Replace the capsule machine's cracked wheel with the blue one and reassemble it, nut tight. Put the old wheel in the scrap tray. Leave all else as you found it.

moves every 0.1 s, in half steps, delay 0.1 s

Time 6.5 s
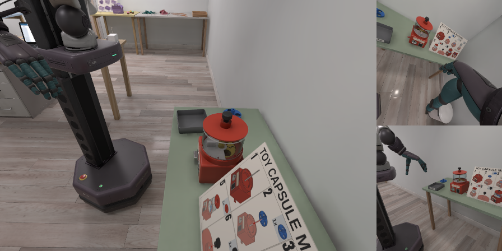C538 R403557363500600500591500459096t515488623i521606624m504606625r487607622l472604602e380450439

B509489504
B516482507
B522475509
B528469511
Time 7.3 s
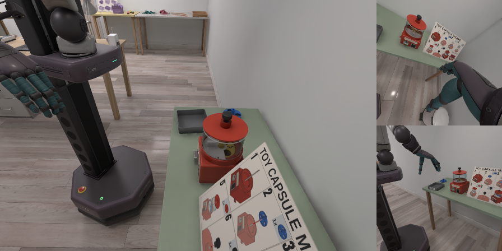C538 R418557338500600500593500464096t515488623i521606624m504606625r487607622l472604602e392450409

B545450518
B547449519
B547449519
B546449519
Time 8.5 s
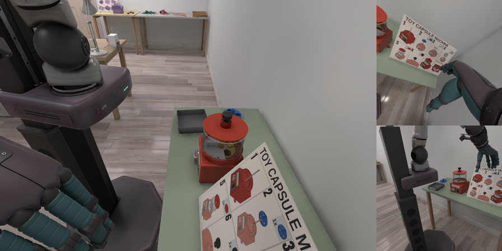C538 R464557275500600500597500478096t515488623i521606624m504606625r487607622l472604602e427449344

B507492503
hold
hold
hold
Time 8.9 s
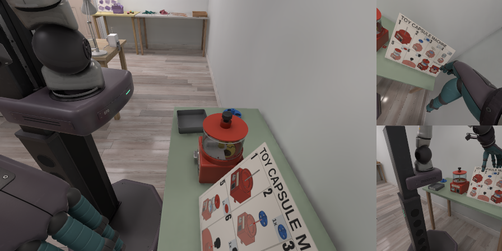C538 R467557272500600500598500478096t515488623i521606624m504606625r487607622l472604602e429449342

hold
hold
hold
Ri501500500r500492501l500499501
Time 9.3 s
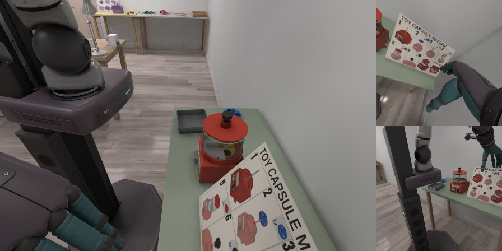C538 R467557272500600500598500478096t515488623i521606624m504606625r487607622l472604602e429450342

Ri502500500m501500500r500462496l502480507
Rm502500500r502437471l505448499
Ri502500500m502500500r502445450l507437472
Rr502471450l505457452
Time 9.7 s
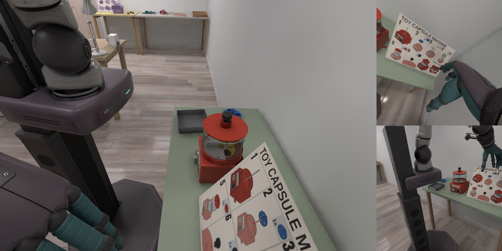C538 R467557272500600500598500478096t515488623i523605624m505606625r488555608l475568608e429450341

Rr501494471
Rl500500480
Rr501501497
R503498503l501500498
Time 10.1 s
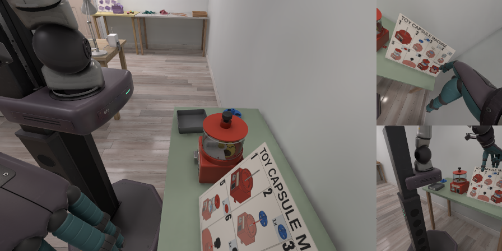C538 R467557272500600500598500478096t515488623i524605624m506606625r490540567l478539561e429450341

R520498504499500499500
R552496508497500495500
R592494520495500493500
R631492536494500489500
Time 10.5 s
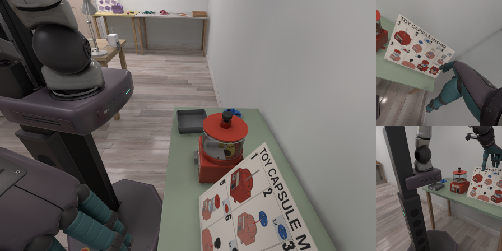C538 R473557273502600499598498478096t515488623i524605624m506606625r491540566l479539560e430449342

R667488559493500486500
R693484590495500482500e516498515
R705480628499502480500e517498517
R703478669502504480500e517496520
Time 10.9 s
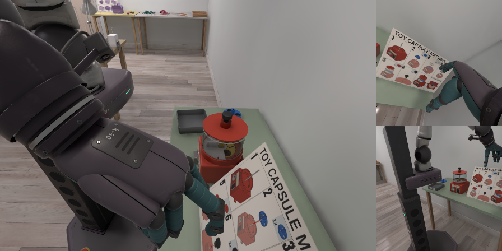C538 R503555284510599496597489479096t515488623i524605624m506606625r491540566l479539560e433449345

R687478708507504483500e520496523
R658482738510504485500e520496526
R617488748514508491500e521498524
R572500735514512496500e524500518
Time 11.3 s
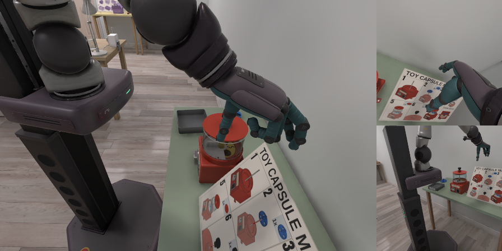C538 R537551321520598500595481475096t515488623i524605624m506606625r491540566l479539560e437448349

R529514699512518505500e529502510
R501526653510524509500e534506504
R481538609505528515500e542510497
R469546574503530518500
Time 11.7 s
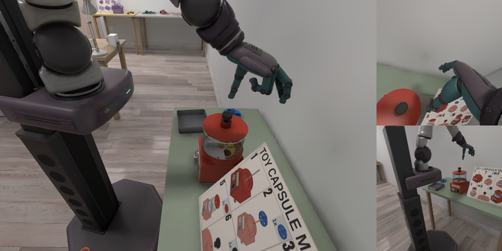C538 R542555356517598504592486463096t515488623i524605624m506606625r491540566l479539560e443449350

R463548550498528520500
R462544533498526520500
R464536522497520519500
R470524513495516514500
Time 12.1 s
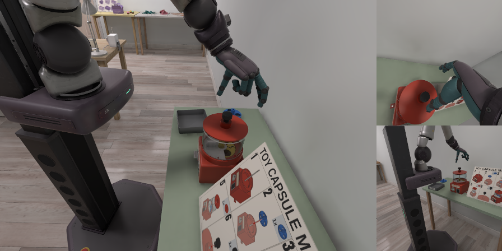C538 R536563365506600502585496447096t515488623i524605624m506606625r491540566l479539560e451452349

R479514508496510510500
R487506502
hold
hold
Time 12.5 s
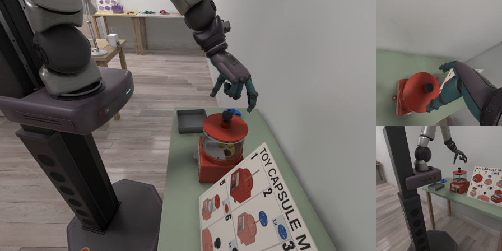C538 R533566367500600500582500442096t515488623i524605624m506606625r491540566l479539560e453452349

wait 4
R496498499
hold
hold
hold
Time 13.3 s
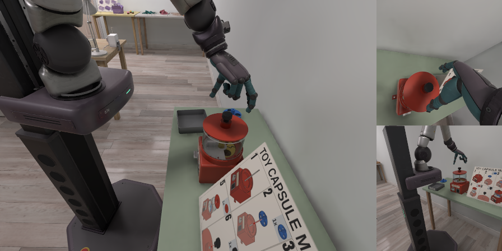C538 R532566367500600500582500442096t515488623i524605624m506606625r491540566l479539560e453452349

R499512501t500504501i500494501m500495500
R500530503t500512501i500485501m500488500
R500548503t500511501i500486501m500488500
R500556503t500513500i500489500m500488500
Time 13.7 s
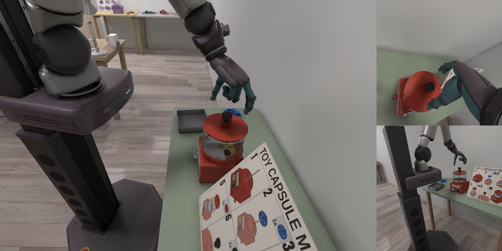C538 R533570367500600500582500442081t515498624i524592626m506596625r491540566l479539560e457454348

R499550501t500512500i500489500m500488500
R497540500501506499500t500513500i500489500m500488500
R497522497500542497500t500512500i500491500m500488500
R499508499501584499500i500498500m500498500r500500499l500500499
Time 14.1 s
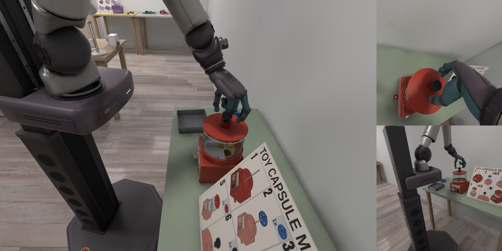C538 R533578367500600500577500436054t515512624i524580626m506582625r491540566l479539560e466458348

R499500501500614500500t500502500i500498500m500496500r499500500
R497500500499624501500t500504499i500496499m500497499
R494500500499624501500t501514498i499490499m500490498r500500498l500500498
R494498500501624501500t500505500i500497500m500498500r501500500l500500501
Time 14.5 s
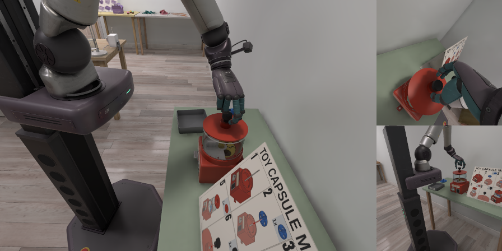C538 R533579367501600500516500401042t515519624i524575625m506577625r490540566l479539559e478465353

R496498502501624501500t500497501i500503501m500501501r500500501l500500501
R497498500501626501500t499492501r500500501
R497498500501624501500i500503500
R499498499501624501500
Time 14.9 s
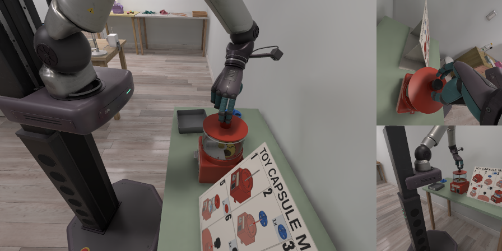C538 R533579367501600500441501419046t515516624i524578626m506578625r490540566l479539560e487473354

R497498497501624501500
R497500497501624501500e521544443
R499500499500624500500e511552403
R499498499500624500500e496560371
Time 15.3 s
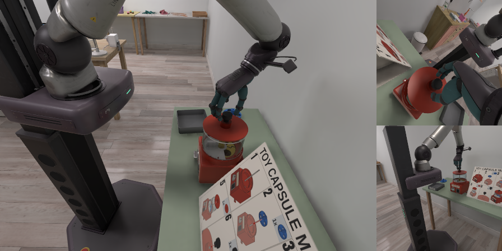C538 R533579368501600500401500483047t515516624i524578625m506578625r490540566l479539560e491481345

R498498496503624500500e479562358
R498498496503624500500e459562354
R497498497501624499500e442562355
R497498497501624499500e425562359
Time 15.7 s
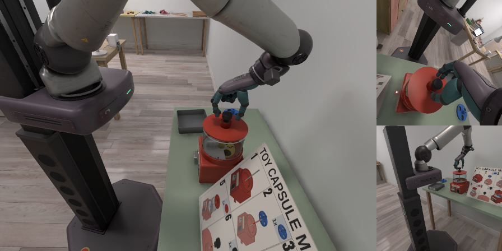C538 R533579367500600499418500557047t515516624i524578625m506578625r490540566l479539560e486492320

R497498500501624499500e411564368
R499496499501624499500e401564380
R499496499501624499500e394558396
R500496500501626496500e395516428
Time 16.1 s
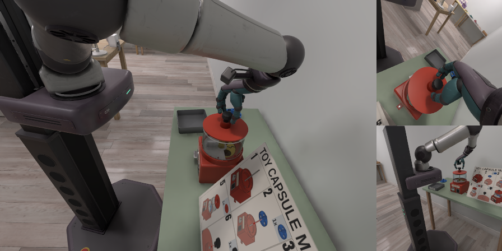C538 R532579367499600499481501598047t515516624i524578625m506578625r490540566l479539560e469502298

R500496503501626496500
R499496504501622496500
R497496503500614497500
R497500503500606497500
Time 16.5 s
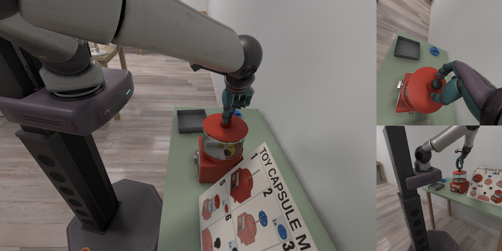C538 R533579367499600500554501584047t515516624i524578625m506578625r490540566l479539560e455488298

R497498500500584497500
R497496500500548497500
R499496499500518497500
R499498499
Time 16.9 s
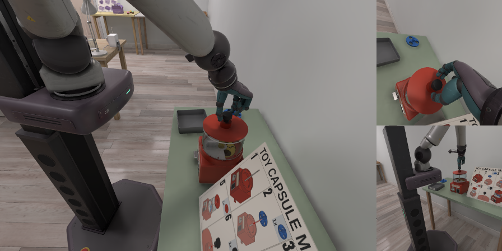C538 R533579367500600500581500558047t515516624i524578625m506578625r490540566l479539560e454470314

Rt500506500i500495500m500495500
hold
Ri500495500m500495500
Rt500504500i500495500m500495500
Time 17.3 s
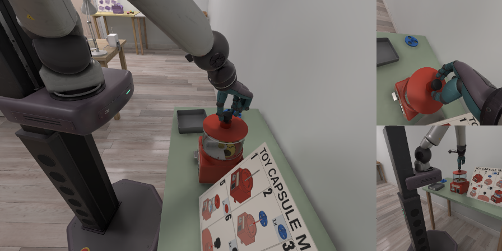C538 R533579367500600500581500558037t515521624i524573625m506573625r490540566l479539560e454470315

Rt500504500i500495500m500495500
Ri500495500m500495500
Rt500504500i500495500m500495500
Rt500504500i500495500m500495500
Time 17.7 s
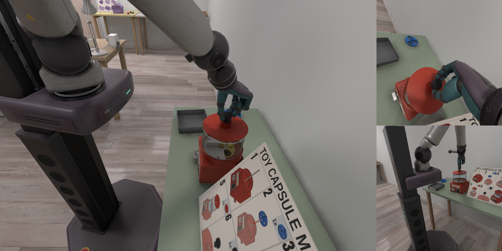C538 R533579367500600500581500558028t515524624i524567626m506567626r490540566l479539560e454470315

Rt500499500i500497500m500495500
Rt500501500i500498500m500499500
Rt501512497i499494498m500495498r500500499l500500499
Rt502523494i499489497m500491496r500500497l501500497
Rt503530490i498485495m500487494
Rr500500497
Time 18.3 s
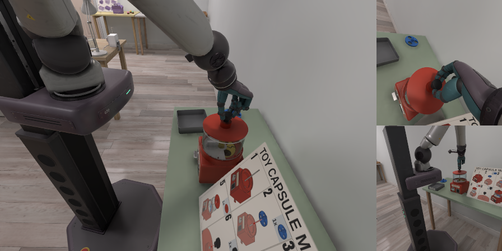C538 R533579367500600500581500558023t515526624i524565626m506564625r490540564l479539558e454470314

Rt503529490i497485495m499486494r500500497l501500497
hold
Rr500500497
Rr500500497l500500498
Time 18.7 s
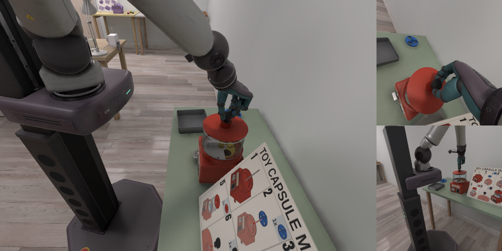C538 R533579367500600500581500559022t515527624i523565625m505564625r491540561l479539555e454470314

hold
hold
R499500501500464500500i498484495r499501498l500501498e499560435
R499500501500428500500
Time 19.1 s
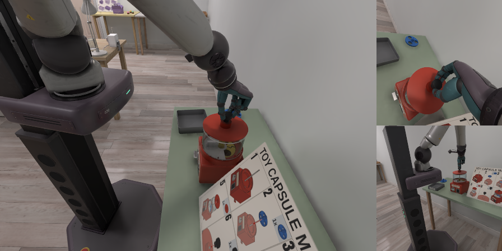C538 R533579367500600499578500563022t515526624i523565625m505563625r490540558l479539553e454472312

R499498499500396500500
R499498499501382499500
R499498499501372499500i498485495m500488495r500501499l500501499
R497498500500368500500
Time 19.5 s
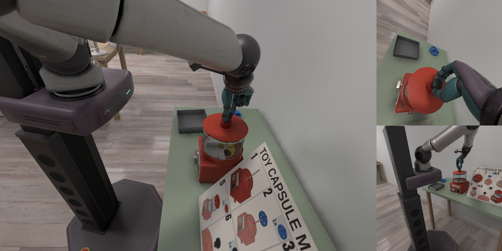C538 R533578367501600500510500600022t516527624i524565626m505563625r490541557l478541551e460501293

R497498500500366500500
R497498500500368500500m500487494r500502499l500501500
R499498499499368501500
R499498499499368501500
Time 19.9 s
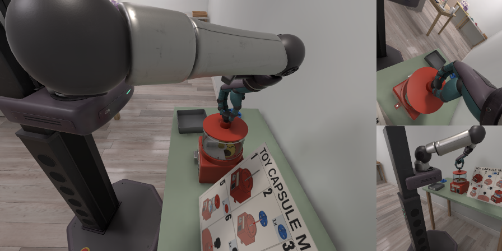C538 R533578368501600501442500581022t516527624i524565626m505564625r490543556l478542551e478513300

R499498499497368500500e590502585
R499498499497368500500e575480588
R499498499497368500500e558440597
R499498499497368500500e540404605
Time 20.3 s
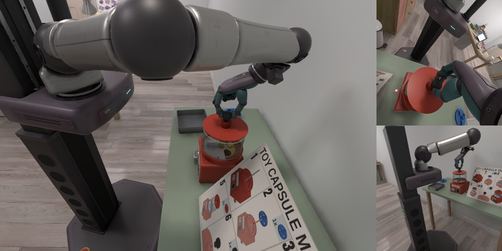C538 R532578368500600501401500512022t515527624i524565626m505564625r490543556l478542551e492511315

R500498497499368499500e521384609
R500498497499368499500e502386600
R500498497499366499500e490408574
R500498497499366499500
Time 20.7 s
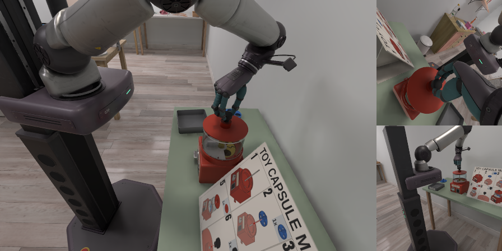C538 R532578368500600501423500436022t515527624i524565626m505564625r490543556l478542551e494492332

R501498496499366499500
R501498499500368497500
R501498499500368497500
R501498499500368497500
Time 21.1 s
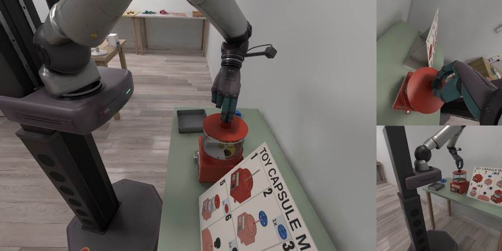C538 R532578367500600500495500400022t514527624i524565626m505564625r490543556l478542551e488483332

R501498499500366497500e432462447
R501498499501366499500
R500498500501366499500
R500498500501366499500e400486417
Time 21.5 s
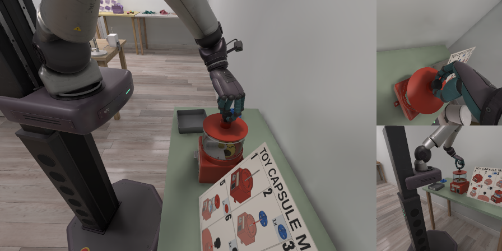C538 R533578367499600500570501429022t514526624i524564625m505563625r490543556l478542551e475477322

R499498501501368499500e400506408
R499498501501372499500e404524407
R497498500503384497500
R497498500503402497500
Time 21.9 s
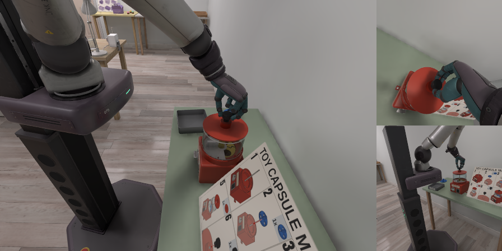C538 R533578367499600499600501499022t515526624i524564625m505563625r490543556l478542551e458479307

R497498500503420497500e457510470
R499498501501430499500e472528465
R499498501501442499500t501518495i499491497m500493497
R497498500503462497500t500503500i500498500m500499500
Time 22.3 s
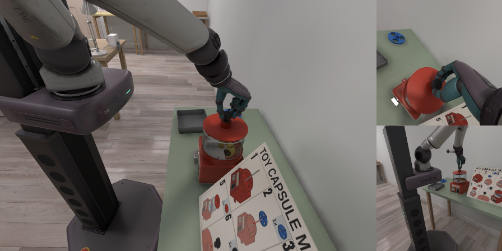C538 R533578367499600499590501543022t515526625i524565625m505563625r490543556l478542551e452483301

Rt500498500i500502500m500502500
Rt500496500i500504500m500504500
Rt500493499i499507499m500508499r500499501l500499501
Rt500492500i499509500m500511500r500499502l500500503
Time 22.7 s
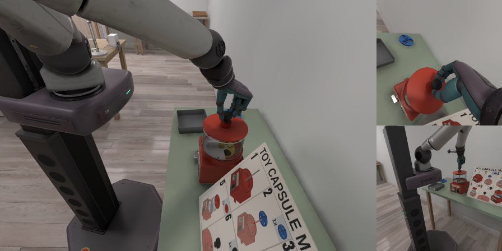C538 R533578367501600500587499550031t515522625i524569625m505567625r490543556l478542551e451486298

Rt500496500i500506500m501508500r500498506l500499504
Ri500503500r500499504l501497504
Rm501500500r500497504l501498505
Rr500499505l500500503
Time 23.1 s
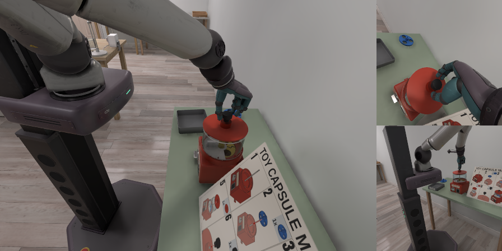C538 R533578367501600500587499550042t515518625i524575625m506575625r490541561l478539556e451486298

Rt500501500l500501503
Rl500500502
Rr500500502
Rr500500501
hold
Rl501500500
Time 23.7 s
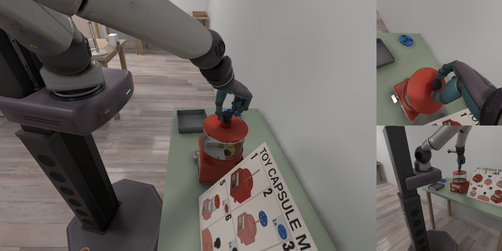C538 R533578367501600500587499550041t515519625i524575625m506575625r490540566l479539559e451486298

R499500501
hold
hold
R499498501
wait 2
R497500500499524501500e509466526
R497500500499546501500e514456539
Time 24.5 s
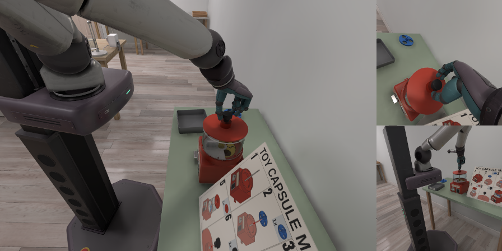C538 R533578367500600500590500543041t515519625i524575625m506575625r490540566l479539559e452485299

R497498503500562500500e521460540
R499498501501568499500
R499498501501584499500
R499498501500602500500e567490546
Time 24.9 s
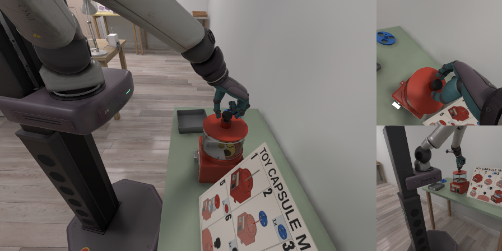C538 R532578367500600500600500507041t515519625i524575625m506575625r490540566l479539559e456479306

R501498501500618500500
R499498501500626500500
R497498500499632499500e603504586
R496498502497634500500
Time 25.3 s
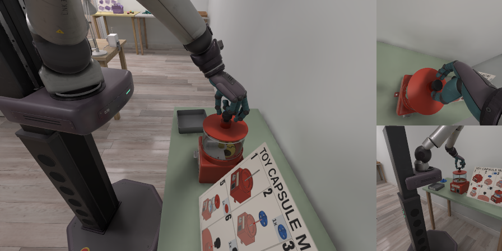C538 R533578367501600501577500437041t515519625i524575625m506575625r490540566l479539559e472478318

R496498502499634501500
R496500502500634503500e579538565
R494500500500634503500
R494500500500636503500
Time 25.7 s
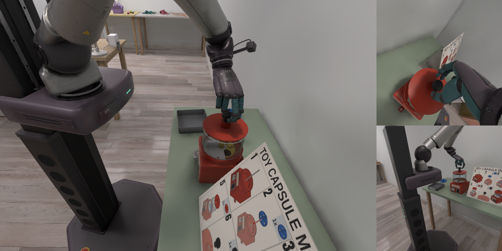C538 R533578367501600500505500400041t515519625i524575625m506575625r490540566l479539559e487484330

R494500500500634503500
R496500502501634501500
R497500500501634501500
R499498499501634501500
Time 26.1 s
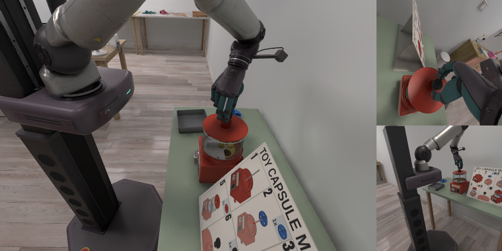C538 R533578368501600500429501430041t515519625i524575625m506575625r490540566l479539559e493490333

R499498499501632501500
R499498499500632500500
R499500499501632499500
R497500497501634499500e461514423
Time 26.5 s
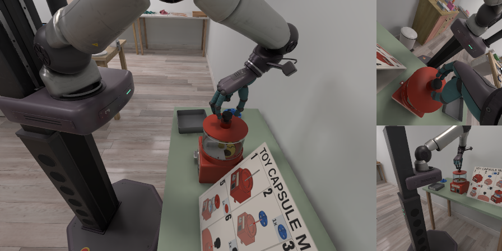C538 R533578368500600499400500505041t515519625i524575625m506575625r490540566l479539559e492493328

R497500497503634500500e445540390
R497500497503634500500e428564370
R497498497503634500500e411576365
R497496497501634499500e398570377
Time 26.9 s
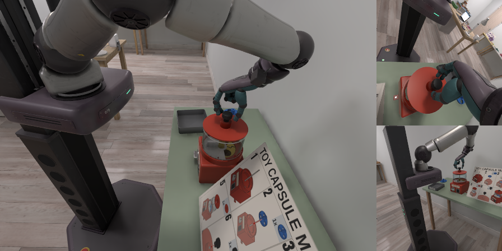C538 R533579367500600499436500577041t515519625i524575625m506575625r490540566l479539559e480502307

R497494500501634499500e391528406
R499496501500634497500e391494433
R499496501501632496500
R497498503501632496500
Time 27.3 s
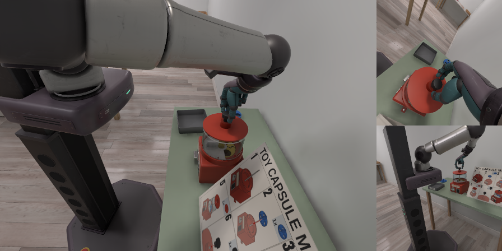C538 R533578367499600499525501597041t515519625i524575625m506575625r490540566l479539559e462502294

R497498500503600497500
R496498502503554497500
hold
Rt500503500i500498500m500498500
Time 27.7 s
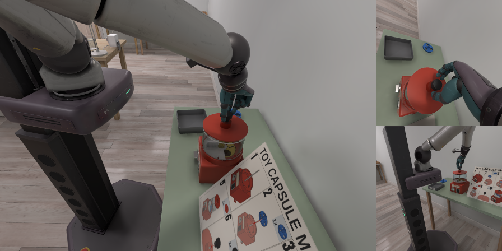C538 R533578367500600501556500583041t515519625i524575625m506575625r490540566l479539559e454489298

R497498500499500499500t500505500i500495500m500495500
Rt500505500
Rt499505500i500495500m500495500
Rt499505500i500495500m500495500
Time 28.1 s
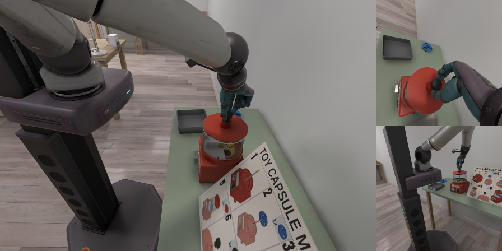C538 R533578367500600500556500583031t515524625i524570625m506570625r490540566l479539559e454488298

Rt500505500i500495500
Rt500500499i500495500m500495500
Ri500499500m500495500
Rt500508498i500497499m500498499
Rt501518496i499494498m500495498r500500497l500500498
Rt502526493i499490497m499492496
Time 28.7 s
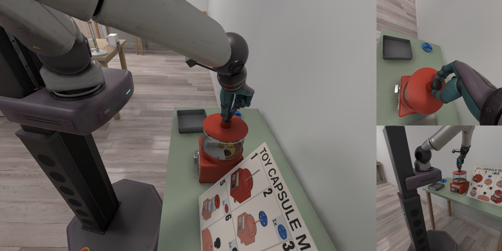C538 R533578367500600500556500583025t515525624i524566625m506565625r490540566l479539559e454488298

R499500501500468500500m499491496r500500497l501500497
R499500501500422500500i498489497m500490496r500500497
R500500503500384500500m500490496r500500497l501500498
R499500501500368500500r500500497l500500498
